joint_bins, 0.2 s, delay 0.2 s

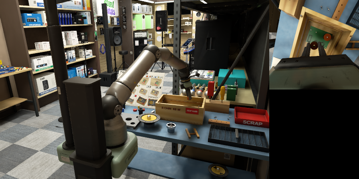R joints 16 53 -3 64 -10 53 50, 696 -248 149, 11 -21 -97, -89 -45 0, 26. Torso joints 548. Base. Camera -688 -463 655, 86 40 -31, 40 -91 -4

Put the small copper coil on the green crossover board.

131 140 128 124 129 120 125 0 128 128 128 128
